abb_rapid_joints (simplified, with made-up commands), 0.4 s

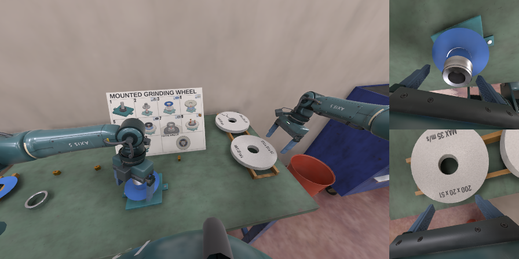R joints 94 34 -115 46 -54 79 -102, 590 -305 75, -8 28 -96, 96 28 0, 96. L joints 76 56 -86 126 -91 101 55, 308 233 77, -23 15 -96, -28 -96 -8, 110. Torso joints 407. Base. Camera 115 10 497, 78 9 -62, 12 -99 0
T_ROB_R: MoveAbsJ [94.0,34.5,-115.5,46.4,-53.8,78.7,-101.6], v10, fine, tool0;
T_ROB_R: g_MoveTo 96.1;
T_ROB_L: MoveAbsJ [75.9,56.4,-85.6,125.9,-90.7,101.3,54.8], v10, fine, tool0;
T_ROB_L: g_MoveTo 110.0;
Set_torso [406.9];
Set_base [0.0,0.0,0.0];

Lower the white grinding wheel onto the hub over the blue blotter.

T_ROB_R: MoveAbsJ [93.8,34.3,-115.4,46.0,-53.7,78.7,-101.8], v10, fine, tool0;
T_ROB_L: MoveAbsJ [83.1,53.1,-82.1,125.5,-81.9,104.4,54.5], v150, fine, tool0;
Set_base [-0.1,0.1,0.0];
